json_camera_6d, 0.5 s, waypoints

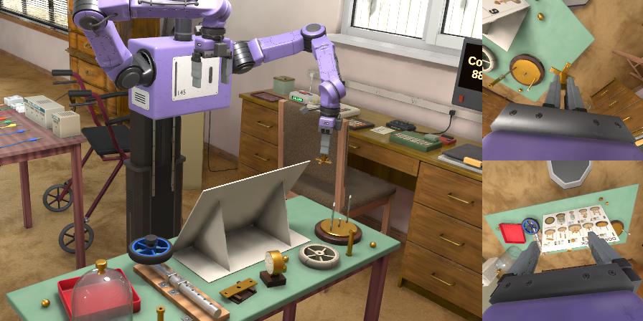R -86 -228 1656, -6 93 35, 75 -19 64, 94. L 291 -38 1987, -6 93 35, 32 -32 89, 14. Base. Camera 884, 6 -93 -35
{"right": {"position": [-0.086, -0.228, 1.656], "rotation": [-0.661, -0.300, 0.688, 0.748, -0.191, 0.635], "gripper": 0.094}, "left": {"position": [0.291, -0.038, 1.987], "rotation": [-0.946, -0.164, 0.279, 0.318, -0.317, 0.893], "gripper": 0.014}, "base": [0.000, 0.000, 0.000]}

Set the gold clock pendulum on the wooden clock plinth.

{"right": {"position": [-0.086, -0.228, 1.656], "rotation": [-0.661, -0.302, 0.687, 0.748, -0.191, 0.635], "gripper": 0.094}, "left": {"position": [0.291, -0.039, 1.987], "rotation": [-0.946, -0.165, 0.278, 0.318, -0.318, 0.893], "gripper": 0.000}, "base": [0.112, 0.000, 0.000]}
